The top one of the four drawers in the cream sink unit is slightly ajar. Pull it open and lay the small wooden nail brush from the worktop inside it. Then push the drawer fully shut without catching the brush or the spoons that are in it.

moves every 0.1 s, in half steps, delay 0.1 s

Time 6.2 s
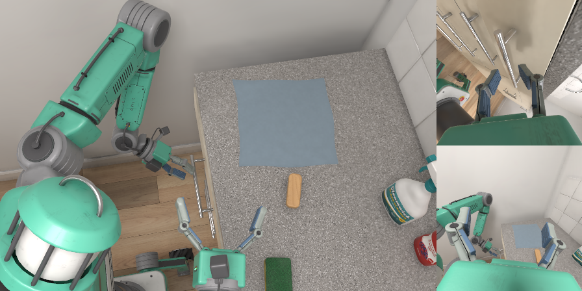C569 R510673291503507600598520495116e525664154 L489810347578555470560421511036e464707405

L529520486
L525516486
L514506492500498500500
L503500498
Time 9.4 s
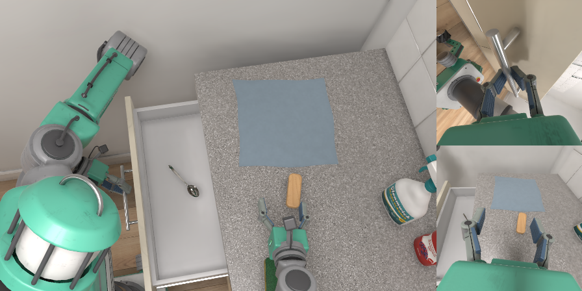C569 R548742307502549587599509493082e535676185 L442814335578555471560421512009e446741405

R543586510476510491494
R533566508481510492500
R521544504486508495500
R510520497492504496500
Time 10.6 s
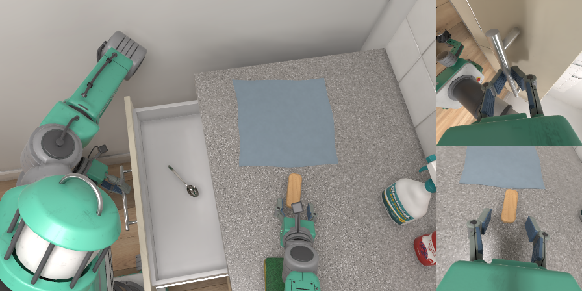C569 R560767314512564576599500484063e533681207 L442814335578555470560421512009e446741405

R508542541
R505534534
R503526528502500499500
R501522522
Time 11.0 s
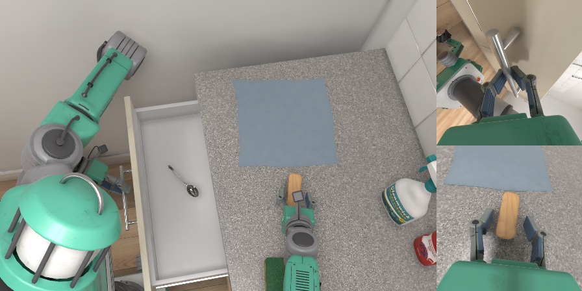C569 R563776324511563577599500486059e533692216 L442814335578555470560421512009e446741405

R501512512
hold
R498496497
R496496495500500500460
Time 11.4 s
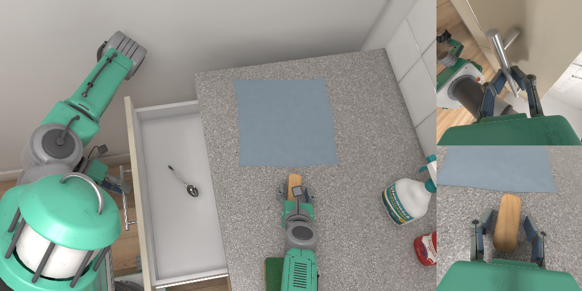C569 R563780327511563577599500486059e532697220 L442814335578555470560421512009e446741405

R498496497500500500460
R498496497500500500460
hold
R498496497502500499460
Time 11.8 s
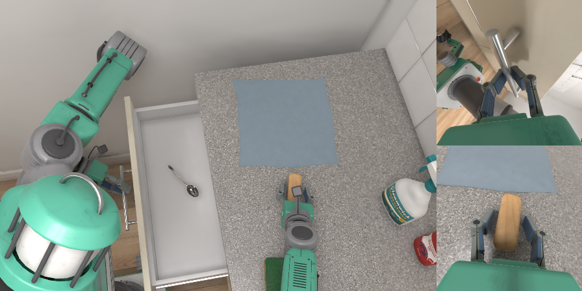C569 R563780327511563577599500486045e532696220 L442814335578555470560421512009e446741405

R498496497502500499464
hold
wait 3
R498494494
hold
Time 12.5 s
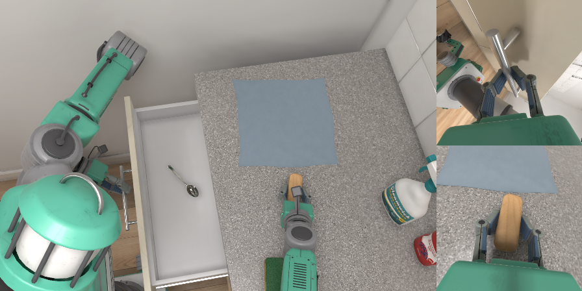C569 R563780327511563577599500486036e532697219 L442814335578555470560421512009e446741405

R498494494
hold
hold
R494470489
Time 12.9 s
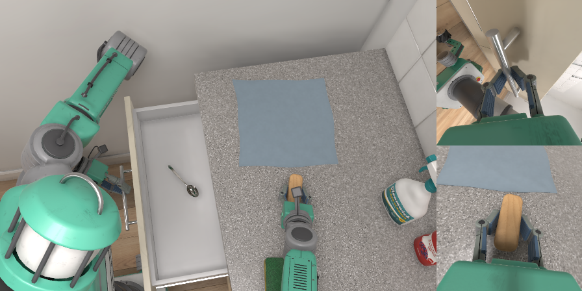C569 R563779327511563577599500486036e532696219 L442814335578555470560421512009e446741405

R487444482
R462428476498496501500
R431436474498492501500
R406464478498490501500
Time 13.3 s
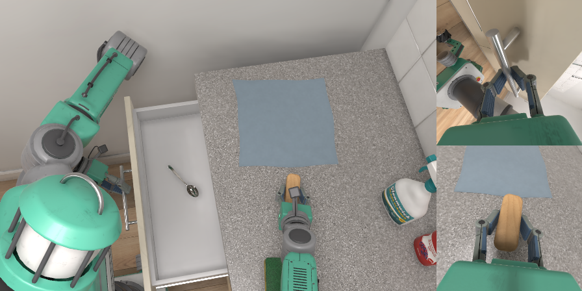C569 R558769323510563577599500487036e532687216 L442814335578555470560421512009e446741405

R389496485497486502500
R384512489500486503500
R386514488500488503500
R385514483500488500500e501508504
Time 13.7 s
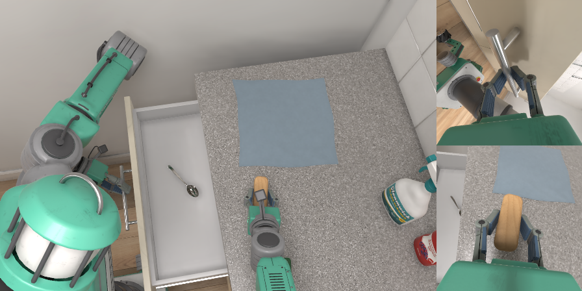C569 R535768321502564577600501496036e532681211 L442814335578555470560421512009e446741405

R386514481500488500500e500512510
R386514481502490499500e501518512
R388516477502492499500e502524513
R392528476503492500500e505542516
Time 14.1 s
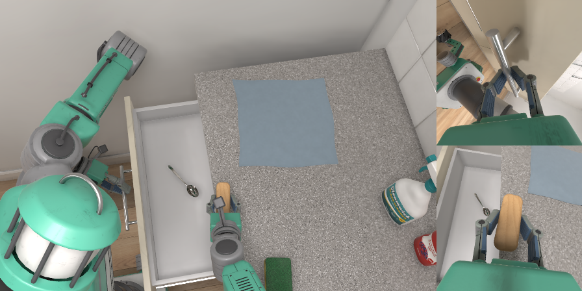C569 R512772317497564577600501503036e533684211 L442814335578555470560421512009e446741405

R400544477503492500500
R414566479502494499500
R431582481500496500500
R450594483500496500500
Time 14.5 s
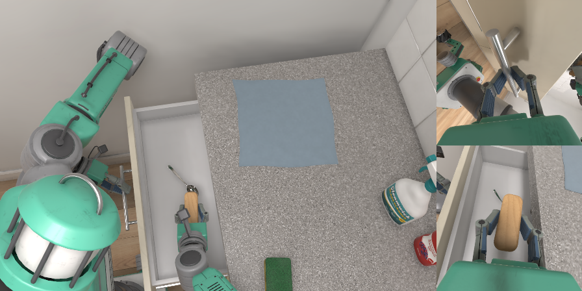C569 R492784313494563577600500508036e534696214 L442814335578555470560421512009e446741405

R464594485
R476578488
R484552492500498500500e492550509
R492524493
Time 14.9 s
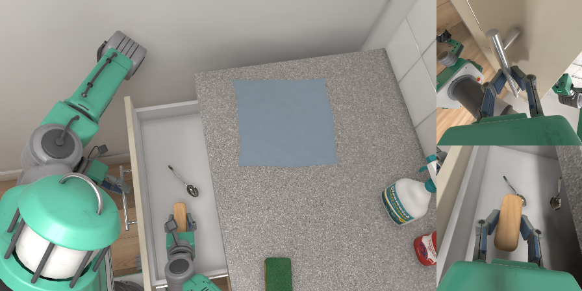C569 R485802311493563577600500509036e534717216 L442814335578555470560421512009e446741405

R498506497
R500498497
hold
R498500497
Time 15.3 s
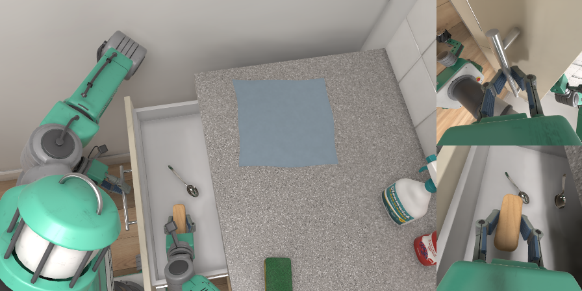C569 R485804311492563577599500510036e533720216 L442814335578555470560421512009e446741405

R500518497
R502536499
R502544499
R500542497502502499500
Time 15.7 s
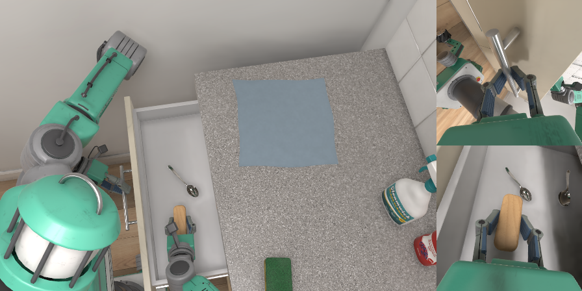C569 R485810311492563577599500510036e533724216 L442814335578555470560421512009e446741405

R500534497
R498524497
R498512497
hold
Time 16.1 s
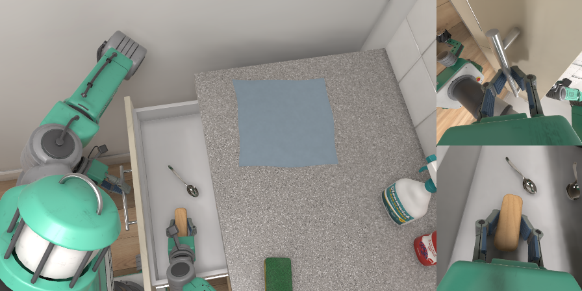C569 R485817311493563578600500509036e531732215 L442814335578555470560421512009e446741405

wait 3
R499496498
R500496500
hold
hold
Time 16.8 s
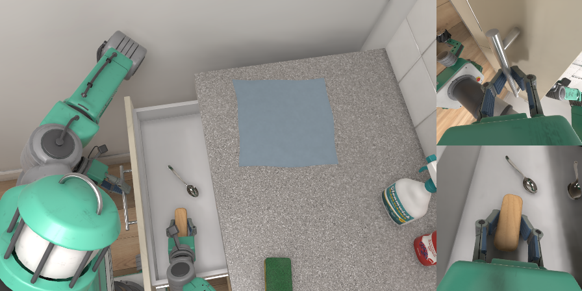C569 R485817311493563577600500509036e531733215 L442814335578555470560421512009e446741405

hold
R498498497500500500518
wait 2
R499496498
hold
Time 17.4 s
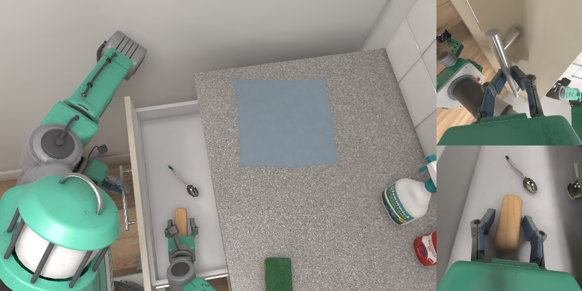C569 R485817311493563577600500509054e531733215 L442814335578555470560421512009e446741405

hold
R498486497
R495466496
R495442496e508444514
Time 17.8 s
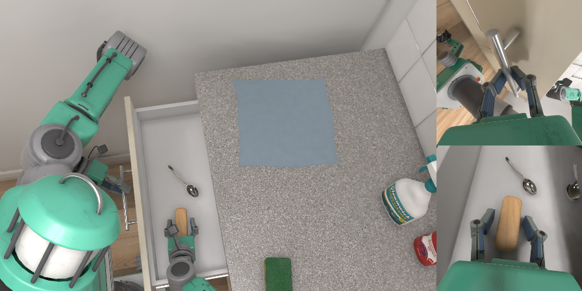C569 R485816311493563577600500509054e531732215 L442814335578555470560421512009e446741405

R493420498
R492406496
R492400496
R494400495500500500514
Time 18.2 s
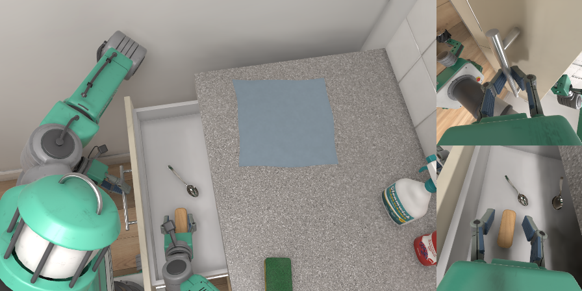C569 R484799310493563577600500509054e534718217 L442814335578555470560421512009e446741405

R494400495e495402506
R495402494500500500530e491400502
R494406492e488406497
R495420494500500500525e488422494
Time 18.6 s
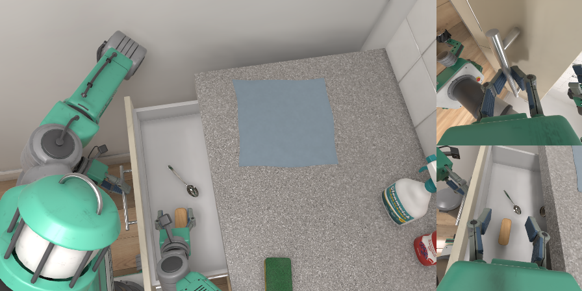C569 R483778310493563577600500509076e533697216 L442814335578555470560421512009e446741405

R496440495e488442497
R498466497e492468499
R498484497e496488501
Re498498504
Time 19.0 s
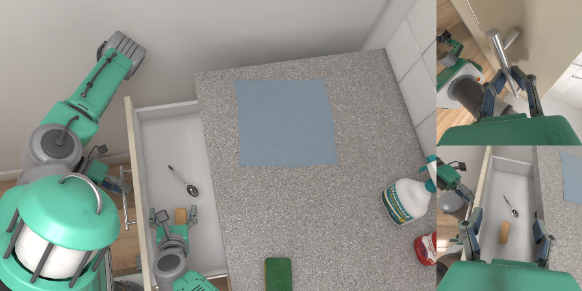C569 R483768309493563577600500509090e531684215 L442814335578555470560421512009e446741405

hold
hold
hold
hold
R499498496
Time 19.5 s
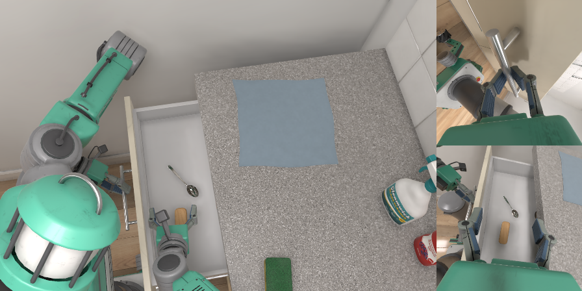C569 R483768309493563577600500509090e531684215 L442814335578555470560421512009e446741405

hold
hold
hold
L517498500
L538498504
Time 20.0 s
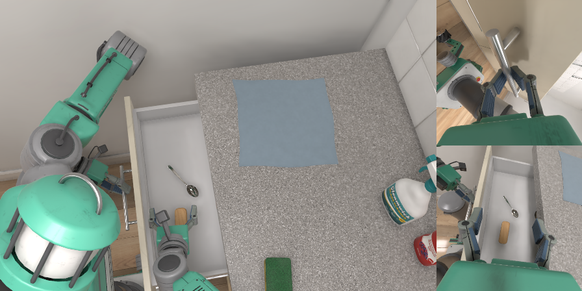C569 R483768309493563577600500509090e532684214 L442814335578555470560421512009e446741405

L567498510e540460503
L584496512
L595496514
L599496516e548442497
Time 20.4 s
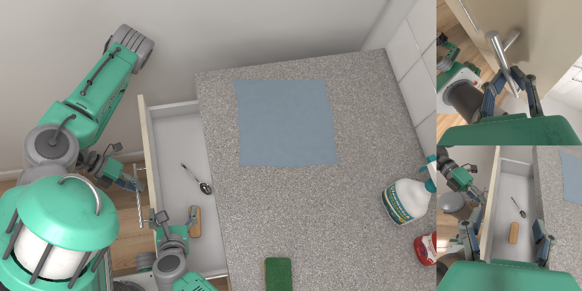C569 R483768309493563577600500509090e531684214 L455815337578555470560421511007e452734406

L599496516e548442494
L599494516e546444491
L596494515
L596494515
